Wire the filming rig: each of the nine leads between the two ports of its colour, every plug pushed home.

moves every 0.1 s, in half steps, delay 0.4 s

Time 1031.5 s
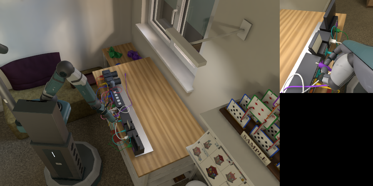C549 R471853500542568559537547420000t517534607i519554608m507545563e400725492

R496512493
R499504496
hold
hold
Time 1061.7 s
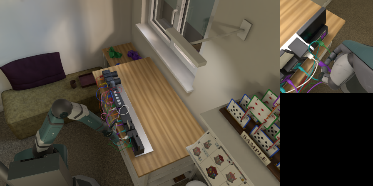C549 R473854459503573569548559435001t518534607i519554609m507546562e413725419

R530528458498510504500
R528528459498510504500
R525526462498510504500
R519520470498508504500
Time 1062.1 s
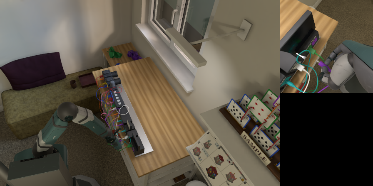C549 R479861448507574567538560429001t518534607i519554609m507546562e420729417

R514512480
R505506488498502501500
hold
hold
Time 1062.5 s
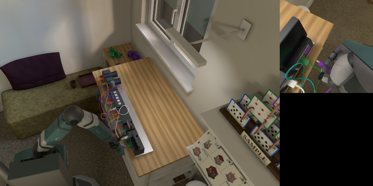C549 R485867440509575565531560426001t519534607i519554609m507546562e427734415

hold
hold
hold
hold
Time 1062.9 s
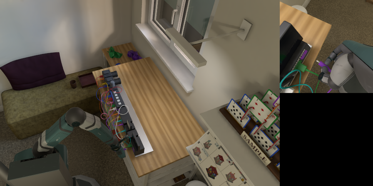C549 R487869437510576564528560425001t519534607i519554609m507546562e429735414

R505508503498496501500
R512518505497494503500
R518528505497490505500
R519532507495488507500
R519532507495488507500
R519530507497488505500
R519526507497490503500
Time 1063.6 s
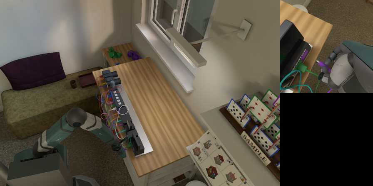C549 R487870438508576564529560425001t519534607i519554609m507546562e431737414

R517522507497492503500
R514518507497494503500
R512514505498496501500
R512508505500498500500
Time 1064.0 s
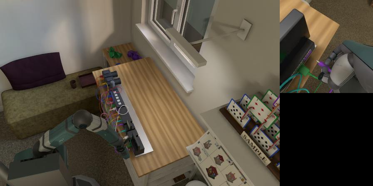C549 R492877439498579562533559426001t519534607i519554609m507546562e437744416

R508506503
hold
hold
hold
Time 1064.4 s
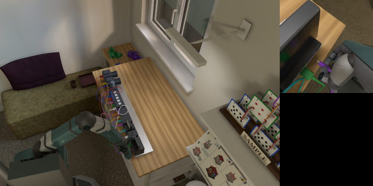C549 R495882441493579560536558427001t519534607i519554609m507546562e440748417

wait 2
R503498500
R506496500
R507496502
hold
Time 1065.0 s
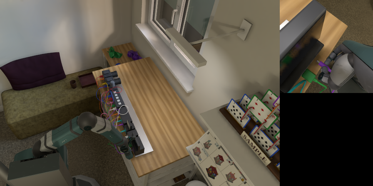C549 R496882441493579560536558427001t519534607i519554609m507546562e441749417

R504498502
R505500503
R505500503
R504500502
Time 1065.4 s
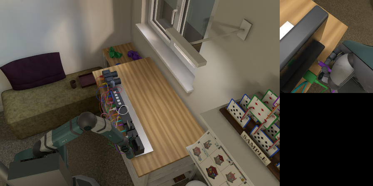C549 R497882441493579560536558427001t519534607i519554609m507546562e441749417

R506500500
R506500500t500507497i501493495
R504500502500498500500t501508496i502491494
R505500503t501509496i502490494
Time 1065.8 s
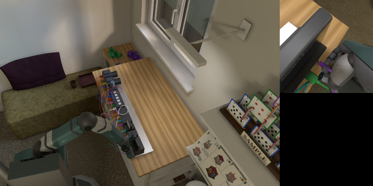C549 R498882442493579560536558427001t518534607i519554609m507546562e441750418

Rt501511495i502489493
R504498502500500500500t502512494i503488492
hold
hold
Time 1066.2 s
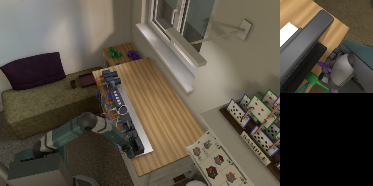C549 R498882442493580560537558427001t518534606i519554608m507546562e441750418

hold
hold
R503502500502504496500t502514492i503485489m500499501
R501502502503508492500t503520487i505480484
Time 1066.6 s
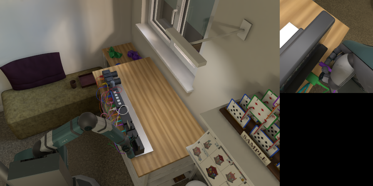C549 R498882442493580560536558427000t518535606i519554609m507546562e441750418

R501502502505510490500t503521486
R504502502505510490500t503522486i505479483
R504500502
R507500502502504496500
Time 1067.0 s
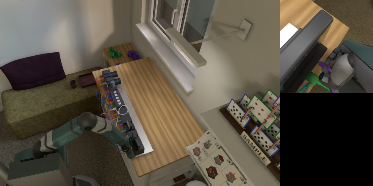C549 R498882442496579561536558427000t518535606i519554609m507545563e441750418

hold
R510500502
R511498504
R511498504
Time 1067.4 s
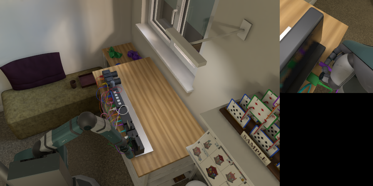C549 R499882442503577563535558427000t517535606i519554609m507545563e441749418

R511498504
R511500504
R511500504
hold
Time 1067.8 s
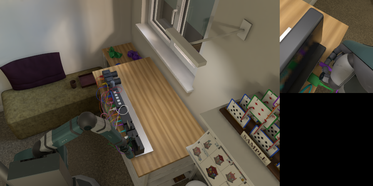C549 R499882442504577563535558427000t517536606i519554609m507545563e441750418

hold
hold
hold
R508498503
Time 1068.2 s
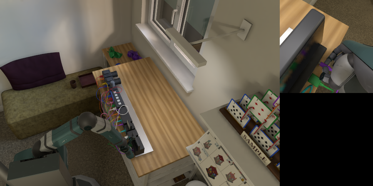C549 R499882443504577563535558427000t516536606i519554609m507545563e441750418

hold
R510498505
R511496504
R512496505
R514498507
R515498505t506521487
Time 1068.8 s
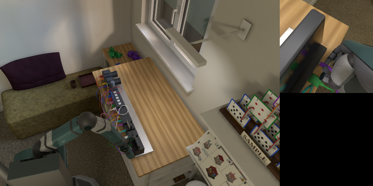C549 R500882443504577564535558427000t516536606i519554609m507545563e441750418

hold
R511498504
R512498505
hold
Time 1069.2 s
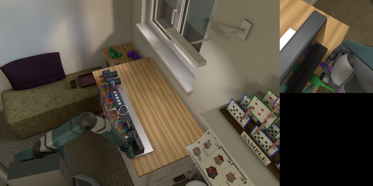C549 R500882443504577564535559427000t516536606i519554609m507545563e441750418

hold
hold
R501502502500500500500
hold
hold
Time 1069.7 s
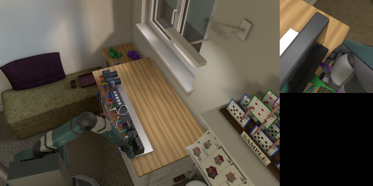C549 R500882443504577564535559427000t516536606i519554609m507545563e441750418

hold
R500500500
hold
hold
hold
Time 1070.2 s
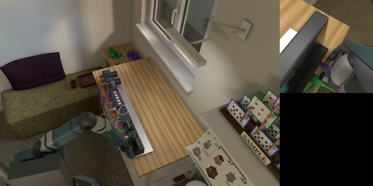C549 R500882443504577564535559427000t517536606i519554609m507545563e441750418

hold
R500500500
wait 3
R507498502t503514493i503486491
R513498502t501502499i501497499
Rt500498500i500502500
R507498502t500496501i499504500
R500498500t500493500i498511499m500500502
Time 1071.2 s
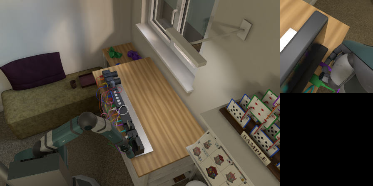C549 R500882443504577563535558427000t518536606i519554609m507545563e441750418

R493496495t500489500i498514499m500499506
R491486489t500493500i499509499m500498507
R491476484500502500500t500499500m499499507
R486464481500504500500m499500505
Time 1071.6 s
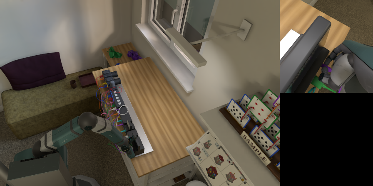C549 R501882443504577564535558427001t517534607i519555609m507545563e441750418

R477452480i500499500m500501504
R465440478500502500500
R452430476500502500500
R439420473500504500500
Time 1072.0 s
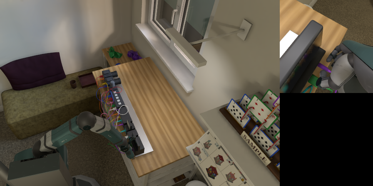C549 R500879441505577563534558426016t517525607i517568608m507543570e440747417

R430418471
R428420473498502501500
R434426476500502503500
R452446481
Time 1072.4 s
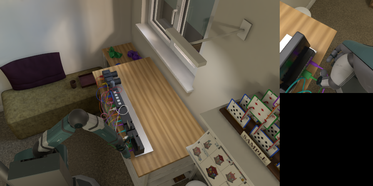C549 R493866436506577563533558426014t517527607i517567608m507544574e430736413

R469466490500502500500
R486486496
R497496500
hold
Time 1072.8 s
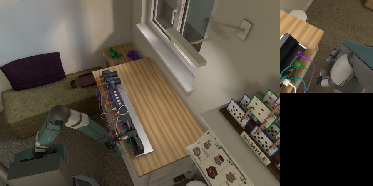C549 R478849430508577563531558425014t517527607i517567608m507544574e410722407

hold
Rt499494500i499506500
Rt498487503i498513503
hold
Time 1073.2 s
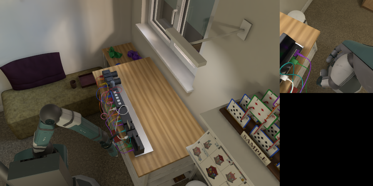C549 R474845428509577563530558425014t517527607i517567608m507544574e404719406

hold
hold
hold
hold
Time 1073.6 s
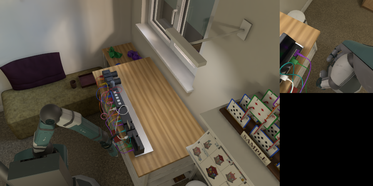C549 R474845429508577563530558425022t516522607i516572609m507544574e404719406

hold
hold
hold
hold
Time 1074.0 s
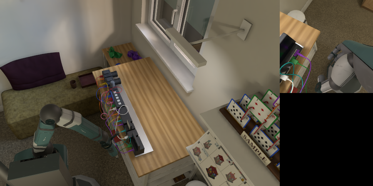C549 R474845429508577563530558425033t515514610i515580611m507544574e404719406

hold
hold
hold
hold
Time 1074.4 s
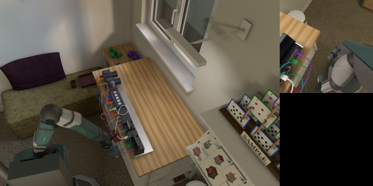C549 R474845429508577563530558425033t515514610i515580611m507544574e404719406

done
